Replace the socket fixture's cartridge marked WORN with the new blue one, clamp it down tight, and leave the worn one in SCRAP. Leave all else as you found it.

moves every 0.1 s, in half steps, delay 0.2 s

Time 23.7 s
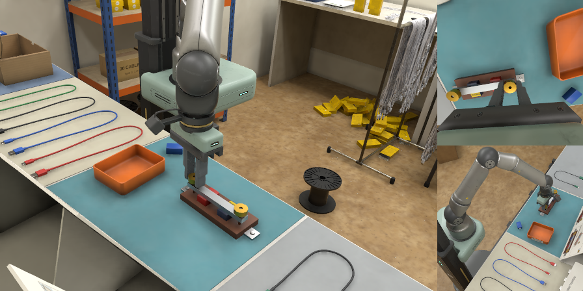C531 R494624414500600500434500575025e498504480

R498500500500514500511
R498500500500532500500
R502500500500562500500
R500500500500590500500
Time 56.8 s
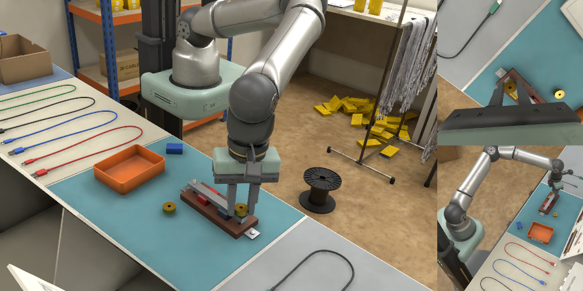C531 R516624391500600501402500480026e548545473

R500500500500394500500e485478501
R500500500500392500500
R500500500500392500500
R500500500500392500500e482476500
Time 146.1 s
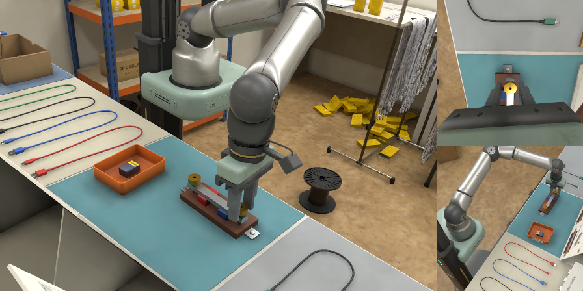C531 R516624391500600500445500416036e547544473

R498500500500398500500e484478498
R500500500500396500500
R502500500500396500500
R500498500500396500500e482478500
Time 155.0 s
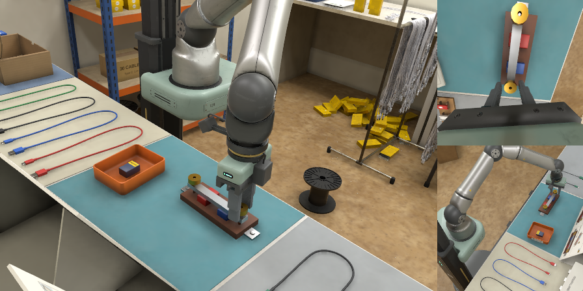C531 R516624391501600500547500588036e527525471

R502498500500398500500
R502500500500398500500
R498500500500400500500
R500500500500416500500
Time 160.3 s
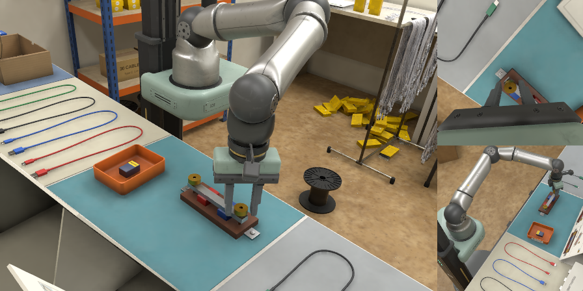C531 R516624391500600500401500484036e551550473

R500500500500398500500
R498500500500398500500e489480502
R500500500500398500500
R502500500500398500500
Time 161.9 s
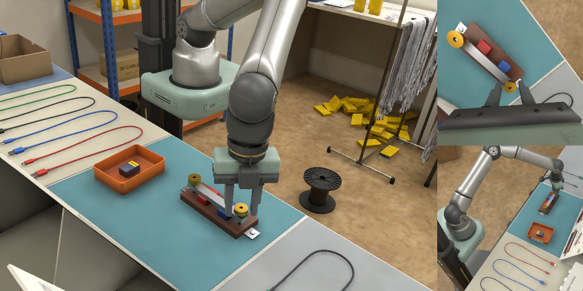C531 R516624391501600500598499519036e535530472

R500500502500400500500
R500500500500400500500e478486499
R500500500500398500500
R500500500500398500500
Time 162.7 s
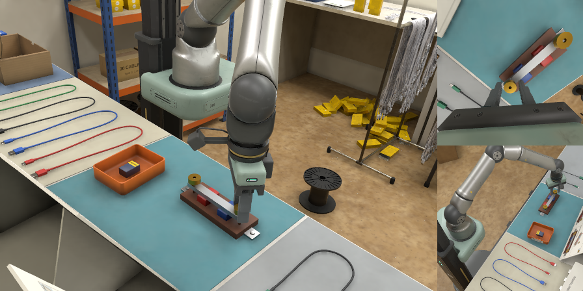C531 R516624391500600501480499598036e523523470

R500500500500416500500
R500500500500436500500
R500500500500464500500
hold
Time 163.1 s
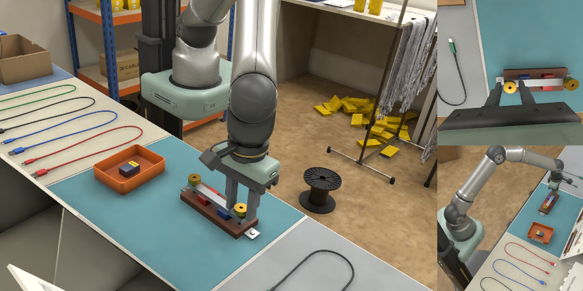C531 R516624391500600501422500562036e516520469

hold
hold
R500500500500514500464
R500500500500532500500e516504502
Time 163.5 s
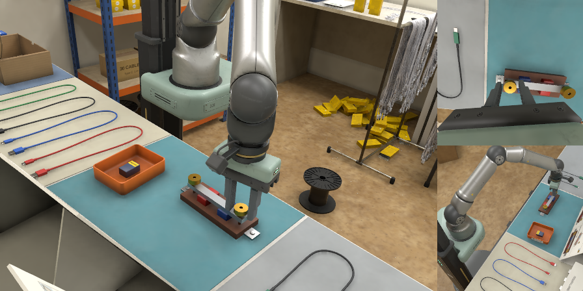C531 R516624391500600500416500554036e515520469

R500500500500562500500
R500500500500588500500
R500500500500600500500
R500500500500602500500e534514506
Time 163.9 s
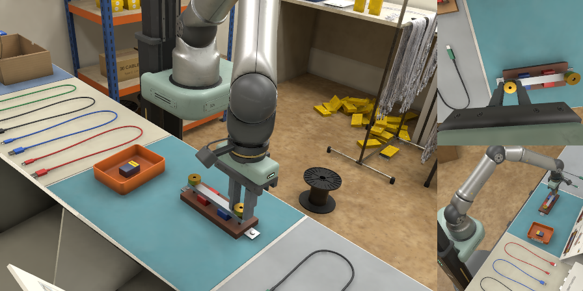C531 R516624391500600500440500580025e518521470

R500500500500602500500
R500500500500602500500
R500500500500602500500e532516506
R500500500500602500500
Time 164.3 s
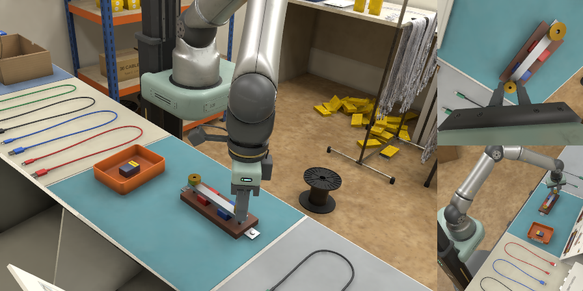C531 R516624391501600500515500599025e524523471

R500500500500602500500
R500500500500602500500e530520505
R500500500500602500500
R500500500502602500500
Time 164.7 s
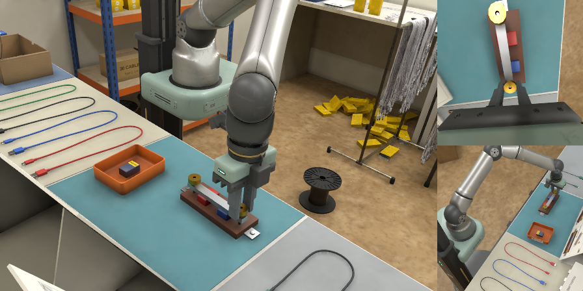C531 R516624391501600499581500559025e531527472

R500500500502602500500e528524503
R500500500500602500500
R500500500500602500500
R500500500500602500500e526524504
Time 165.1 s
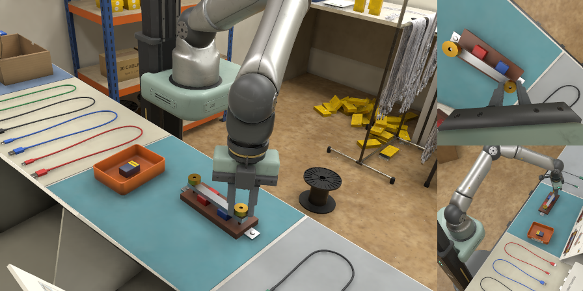C531 R516624391500600500599500484025e537532472

R500500500500602500500
R500500500500602500500
R500500500500602500500e520526503
R500500500500602500500
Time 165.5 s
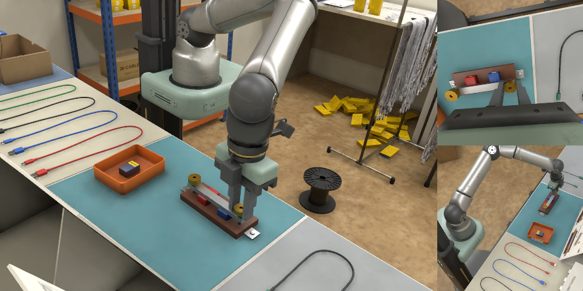C531 R516624391500600500558500418025e542537473

R500500500500604500500
R500500500500602500500e518526502
R500500500500602500500
R500500500500602500500
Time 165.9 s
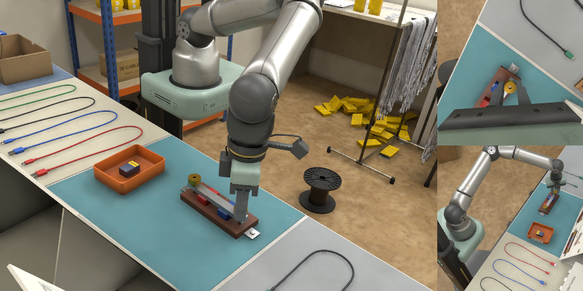C531 R516624391500600500482500402025e546542473

R500500500500602500500e512522501
R500500500500602500500
R500500500500602500500e511524498
R500500500500600500500
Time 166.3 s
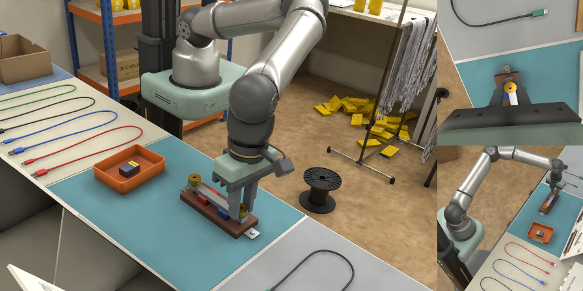C531 R516624391500600500417500444025e549547473

R500500500500586500500
R500500500500566500500
R500500500500536500500e503512497
hold
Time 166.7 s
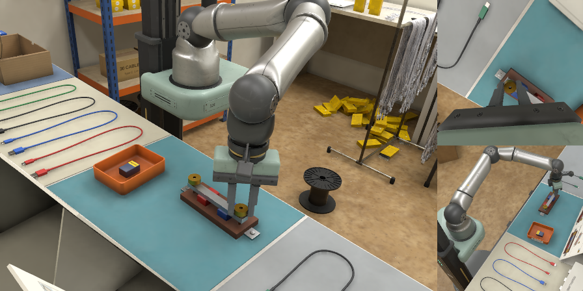C531 R516624391500600500401500510025e551551473

hold
R500500500500486500511
R500500500500468500500
R500500500500438500500
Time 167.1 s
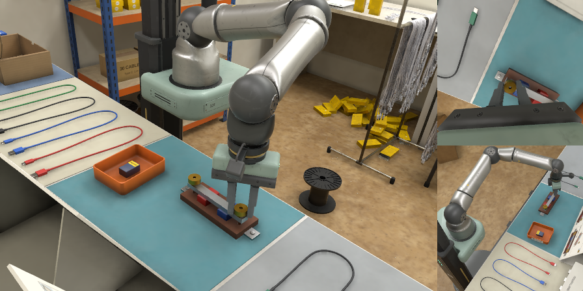C531 R516624391500600500402500519026e552553473

R500500500500412500500e492486498
R500500500500400500500
R500500500500398500500
R498498500500398500500e490480500
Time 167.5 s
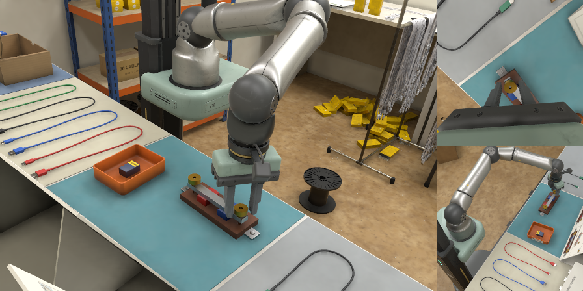C531 R516625391500600500406500466036e551550473

R500500500500398500500
R502500500500398500500
R500500500500398500500e488480499
R500500500500398500500
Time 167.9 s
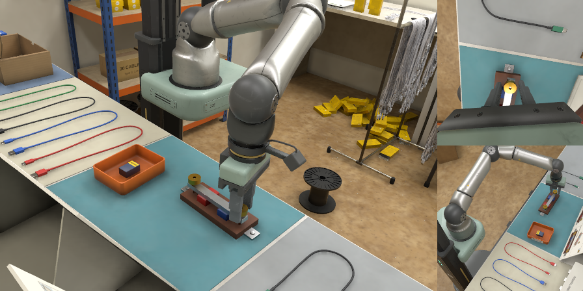C531 R516624391500600500458500409036e548545473

R500500500500398500500
R498498500500398500500e484478498
R500500500500398500500
R502500500500398500500
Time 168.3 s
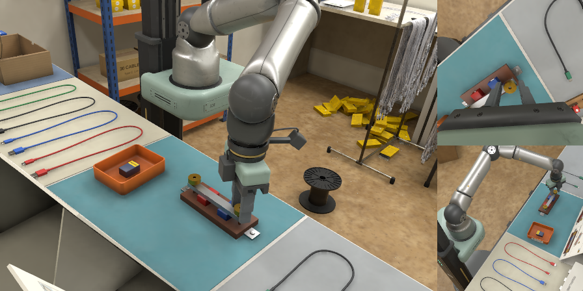C531 R516624391500600500536500407036e544539473

R500500500500398500500
R500500500500398500500e480480497
R500498500500398500500
R500500500500398500500
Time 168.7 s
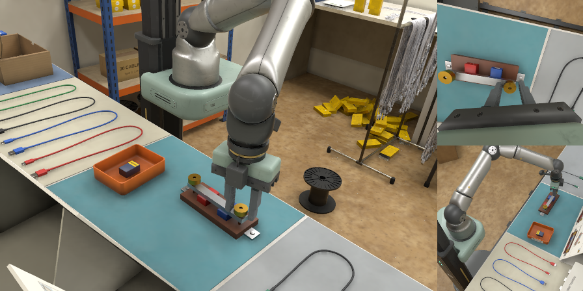C531 R516625391500600500592499460036e540534473

R500500500500398500500e476480498
R500500500500398500500
R500498500500398500500
R500500500500398500500e476482498
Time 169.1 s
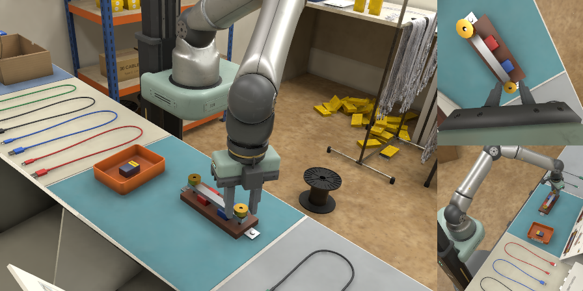C531 R516625391501600500593499537036e535530472

R502500500500398500500
R500500500500398500500
R498498500500398500500e474486496
R500500500500398500500
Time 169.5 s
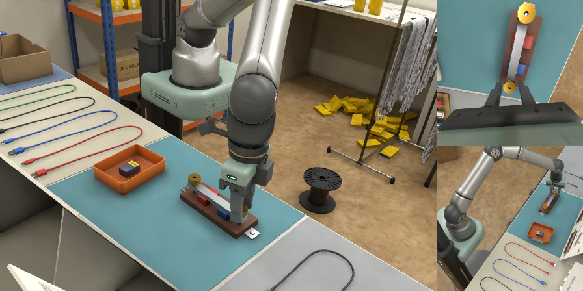C531 R516624391500600501538499592036e528526471

R500500500498400500500
R500500500498400500500
R500500500500400500500e474492496
R500500500500416500500
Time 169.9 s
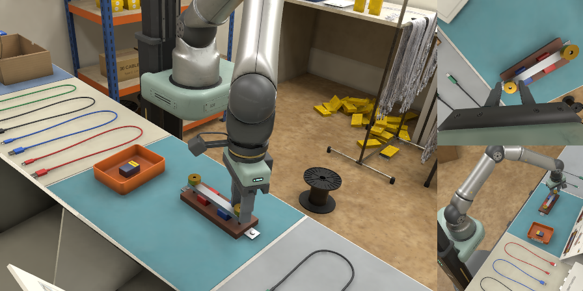C531 R516624391500600500462500592036e522522470

R500500500500436500500
R500500500500464500500
R500500500
hold
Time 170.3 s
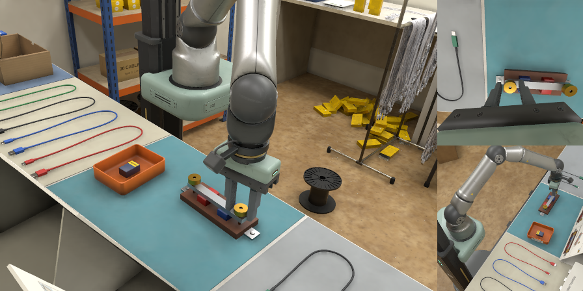C531 R516624391500600500417500556036e517521469

R500500500500500500500
hold
R500500500500502500464
R500500500500514500500
R500500500500530500500
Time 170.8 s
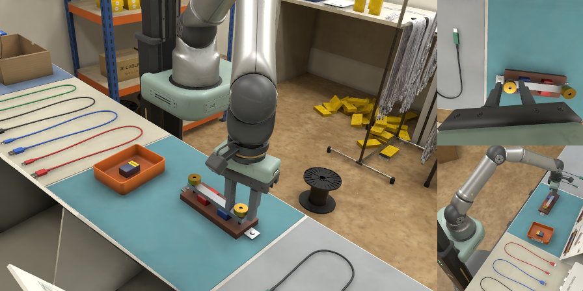C531 R516624391500600500416500554036e516520469

R500500500500560500500
R500500500500590500500e530510505
R500500500500602500500
R500500500500602500500
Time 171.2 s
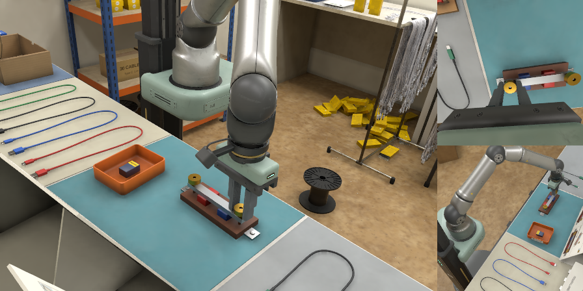C531 R516624391500600500440500580025e518521470

R500500500500602500500e532514506
R500500500500602500500
R500500500500602500500
R500500500500602500500e532518506
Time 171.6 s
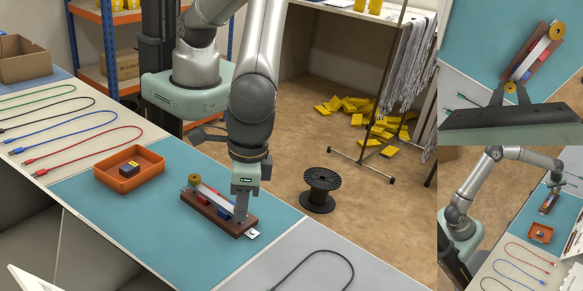C531 R516624391500600500516500599025e525524471

R500500500500602500500
R500500500500602500500
R500500500500600500500e530520503
R500500500500600500500
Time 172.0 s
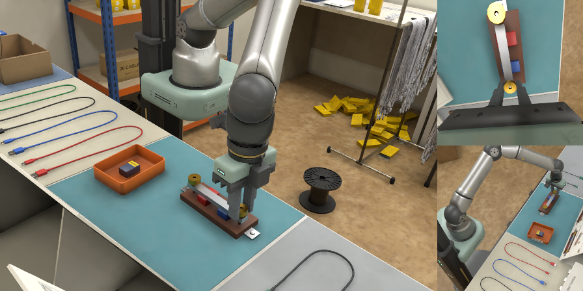C531 R516624391500600500581500558025e531527472

R500500500500602500500
R500500500500602500500e526524504
R500500500500602500500
R500500500500602500500
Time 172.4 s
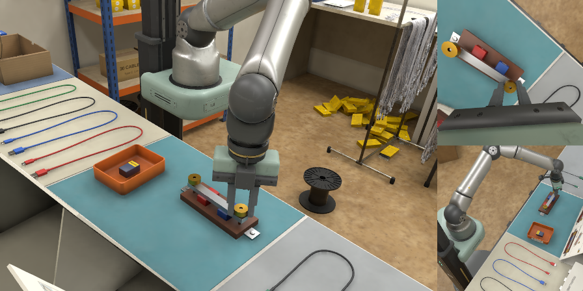C531 R516624391500600499599500483025e537532473

R500500500500602500500e522526501
R500500500500604500500
R500500500500604500500
R500500500500604500500e518526502
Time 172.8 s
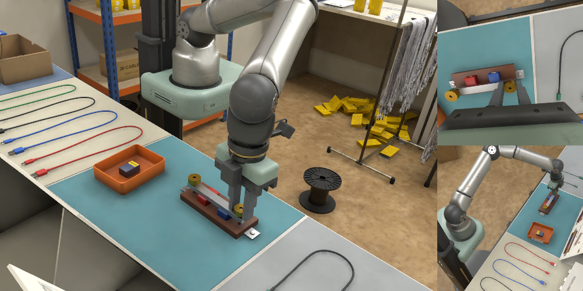C531 R516624391499600500558500418026e543537473

R500500500500604500500
R500500500500604500500e516526502
R498500500500606500500
R500500500500606500500
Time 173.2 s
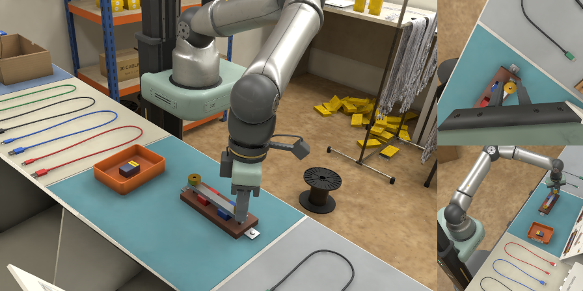C531 R516624391499600500483500401026e546542473

R500500500498604500500e514522501
R500500500500604500500
R500502500500604500500e512524501
R500502500500602500500
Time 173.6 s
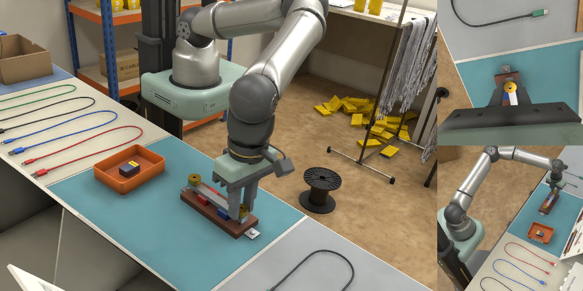C531 R516624391500600500417500444026e549547473

R500502500500588502500
R500502500500566500500
R500500502500538500500e504512499
R500500500500514500500
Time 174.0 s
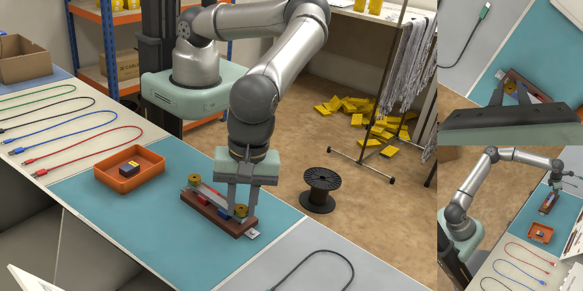C531 R516624391500600500400500509026e551551473

hold
R500500500500502500500
R500500500500502500514
hold
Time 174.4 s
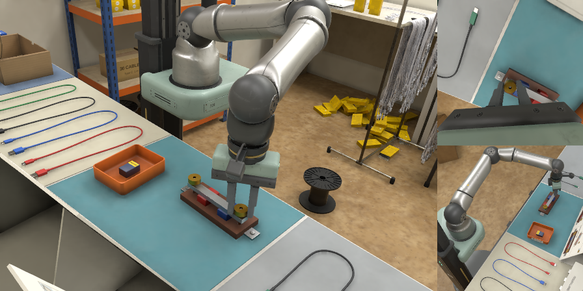C531 R516624391500600500402500520026e552553473

hold
hold
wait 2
R500486500
R500472500500492500503
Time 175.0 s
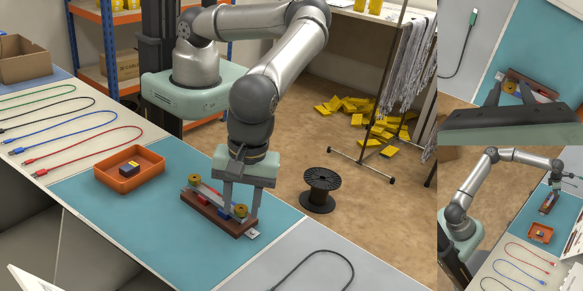C531 R516624391500600500402500520040e552553473

R497472503500458500500
R495480505500420500500e493474504
R489486510500404500500e493474504
R487488511500400500500e492470508
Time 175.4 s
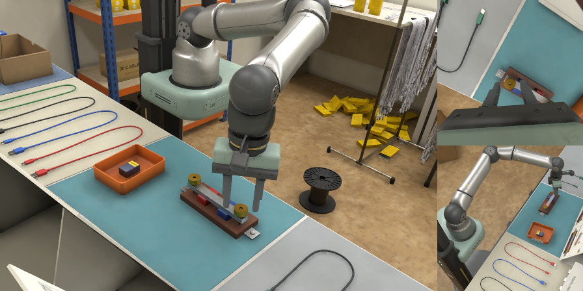C531 R516620391500600500400500506043e551549474

R486492513500400500500e490466508
R486494515500400500500e490466508
R484496515500400500500e487466509
R484498515500400500500e485466509
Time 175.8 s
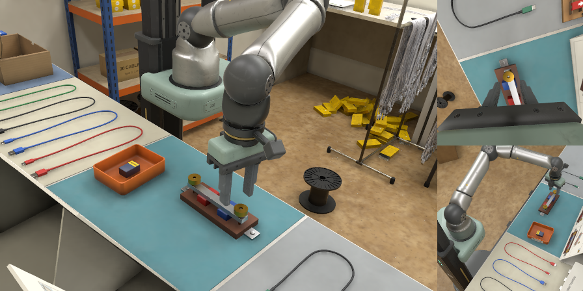C531 R513617394500600500423500436043e549543475

R484498515500400500500e484466508
R484498515500400500500
R484498515500400500500
R484498515500400500500
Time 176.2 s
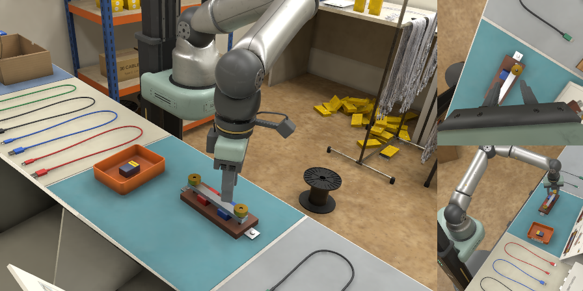C531 R510617397500600500490500400043e546535477

R486500515500400502500e478468507
R486500513500402502500e478470505
R486500513500402500500e472468504
R484500515500400500500e466466504
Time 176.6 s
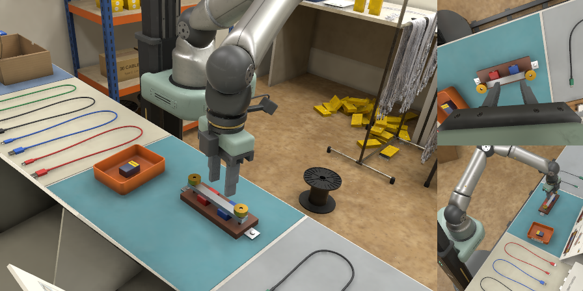C531 R506617401500600499563499422043e540526479

R484500517500400500500e464466506
R484498515500400500500e464468504
R484498515500400500500
R486500515500400500500
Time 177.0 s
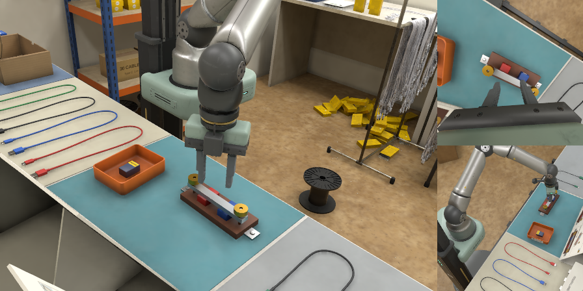C531 R503617404501600499599499488043e533519480

R484500515500400502500
R484500515500402502500
R484502515500400500500e464480504
R484502515500400500500
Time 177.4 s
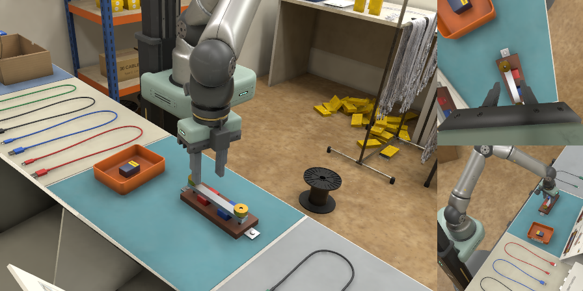C531 R500617407501600499579500561043e524512482

R486504515500400500500
R485504513500400500500
R485508513500400500500
R486510513500404500500e469490499
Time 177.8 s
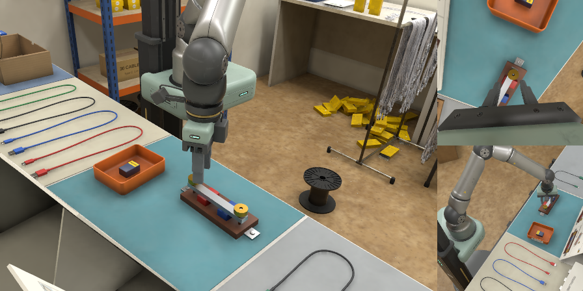C531 R497617411501600500513500599043e515507483

R491516510500414500500
R497520505500428500500
R498522501500458500500
R500522500
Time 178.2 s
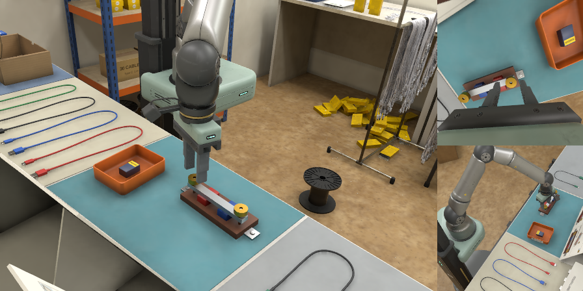C531 R494620413501600501444500583043e507504482

R500516500
hold
hold
hold
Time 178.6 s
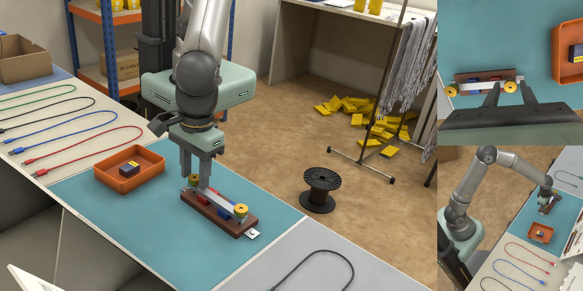C531 R494624414500600501429500571043e505506480

hold
R500500500500514500460
R500500500500532500460
R500502500500560500474
R500502500500588500500
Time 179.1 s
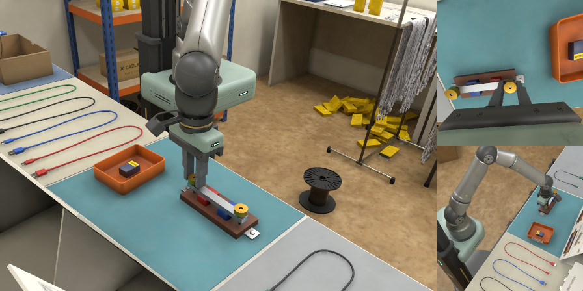C531 R493624414500600501435500576026e506506480

R500502500500602500500e541512502
R500502500500604500500
R500502500500604500500
R500502500502602500500
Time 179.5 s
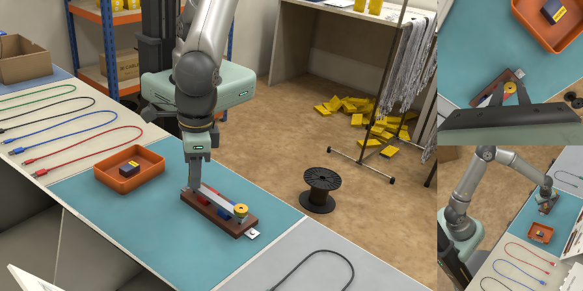C531 R494624414501600500496500600026e512507480

R500502500502602500500e543520500
R500502500500604500500
R500502500500604500500
R500502500502604500500
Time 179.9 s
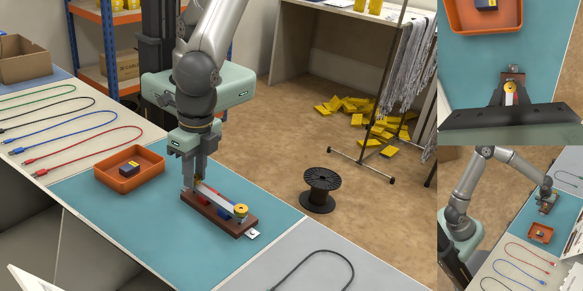C531 R494624414501600500568500573026e520511480

R500502500502604500500e543526500
R500502500500604500500
R500502500500604500500e541528500
R500502500500604500500
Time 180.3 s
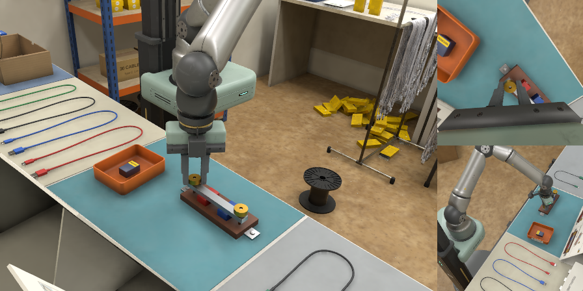C531 R493624413500600500600500503025e528515480

R500502500500604500500
R502502500500606500500e537534501
R502502500500604500500
R500502500500604500500e533536498
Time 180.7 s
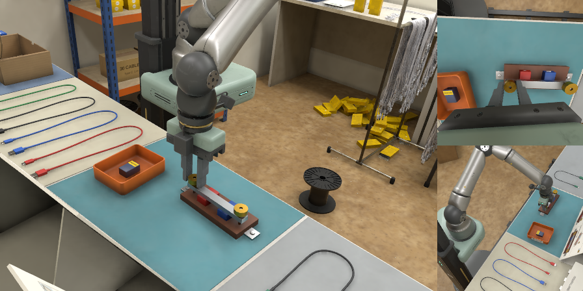C531 R493624413500600499572500431026e536521480

R500502500500606500500
R500502500500604500500
R500500500500604500500e525536498
R500500500500604500500
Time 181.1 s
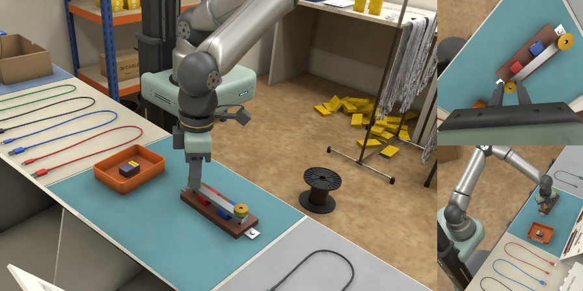C531 R494624414499600500502500400027e544529480

R500502500498604500500e523534497
R498502501500606500500
R500502502500604500500
R500502500500602500500e517532498
